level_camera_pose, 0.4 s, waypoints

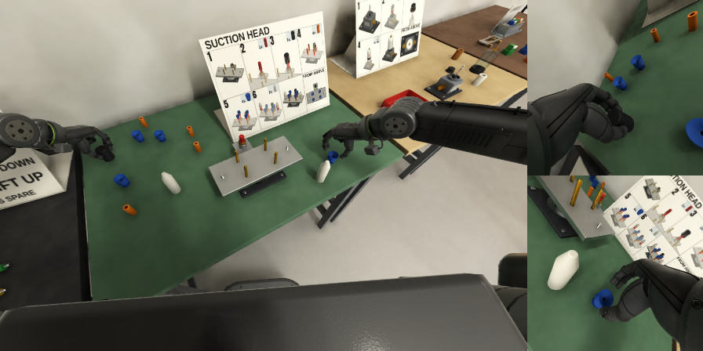R 215 457 387, 0 100 0, -72 0 69, 41, tips 13 12 104, 20 66 106, 5 67 105, -8 34 55, -18 33 50. L -476 450 378, 0 100 0, -18 0 -98, 23, tips 13 -21 104, 20 -57 105, 5 -58 105, -8 -33 50, -18 -33 45. Base. Camera 508, 0 84 55, 100 0 0
R554614347500600500428500569041t500500500i500500500m500500500r500500500l500500500 L381612344500600500482500402023t500500500i500500500m500500500r500500500l500500500 B500500500

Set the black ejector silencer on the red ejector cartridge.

R554614347500600500427500569041l500500499 L408605347500600500454500411009t501487497i499506498m500506498r499499498l500499498
